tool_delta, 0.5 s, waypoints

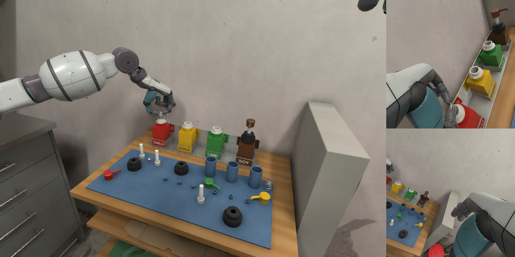R 174 -37 208, 0 100 0, 46 0 89, 119, tips 21 -14 152, 30 130 154, 6 130 155. L -126 334 798, 0 100 -1, -84 0 -54, 6, tips 24 -38 133, 27 -73 135, 9 -56 79. Camera 472, 1 44 90, 100 -2 0

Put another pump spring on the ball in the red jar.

R500500500t500500500i500500500 L500499510500500500494t501494498i501505498m500500500
